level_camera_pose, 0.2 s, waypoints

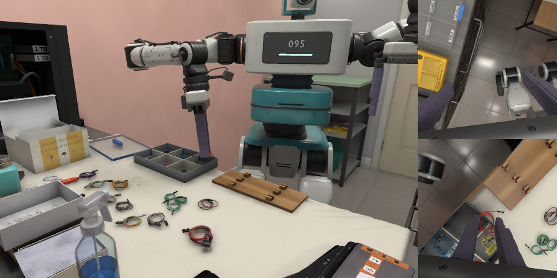R -9 266 715, 12 99 -11, -8 -10 -99, 28. L 489 150 685, 0 100 0, -97 0 24, 128. Camera 331, 0 31 95, 100 0 0
R498567429512599489492490401028 L622537421500600500403500524128

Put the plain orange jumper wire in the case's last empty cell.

R495568437514598489484491402028
